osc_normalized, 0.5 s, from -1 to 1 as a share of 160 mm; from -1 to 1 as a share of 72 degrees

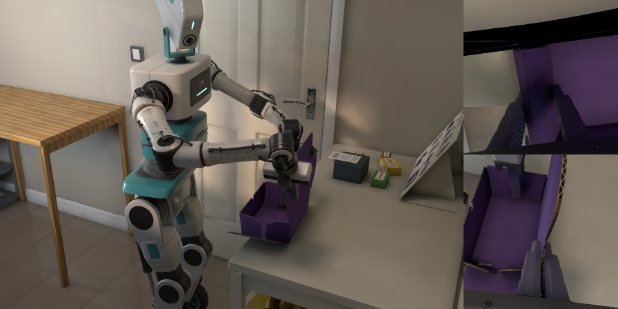R 545 -305 1003, 5 59 -81, 100 -8 0, 3. L 486 -93 873, 0 0 -100, -8 -100 0, 37. Base. Camera 758 -1633 1694, -27 88 -39, 96 29 0

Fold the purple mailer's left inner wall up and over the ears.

[0.000, 0.000, 0.000, 0.000, 0.000, 0.000, 1.00, 0.004, 0.073, 0.008, 0.003, -0.001, 0.002, 1.00, 0.000, 0.000, 0.000]
